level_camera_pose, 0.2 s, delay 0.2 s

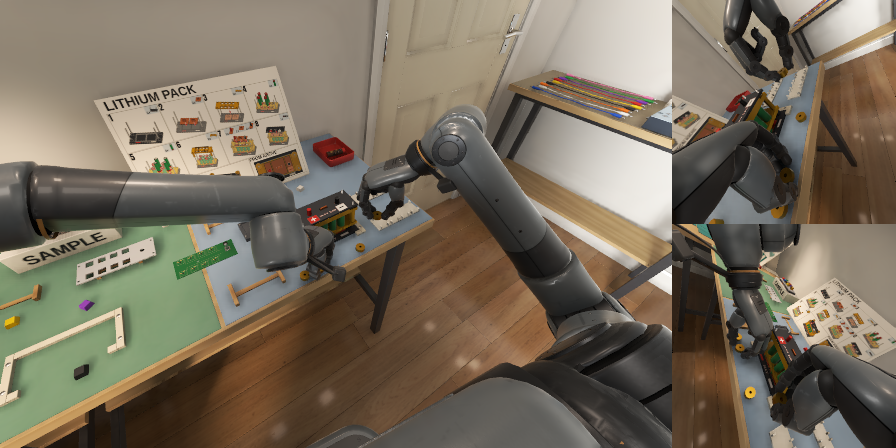R 89 403 417, -1 100 0, -96 -1 28, 13, tips 17 31 123, 25 61 124, 6 59 125, -14 43 56. L -34 488 336, -1 100 0, -30 0 -95, 24, tips 16 -27 124, 25 -68 125, 6 -67 125, -13 -40 67. Base. Camera 504, 0 73 69, 100 0 0
R522601354499600500404499528013t500500500i500500500m500500500r500500500 L491622334499600500470500405024t500500500i500500500m500500500r500500500 B500500500

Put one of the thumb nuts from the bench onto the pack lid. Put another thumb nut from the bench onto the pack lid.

R522601354499600500404499528000t501509498i499495498m500495498 L491622334499600500470500405010t501495500i499509500m500507500
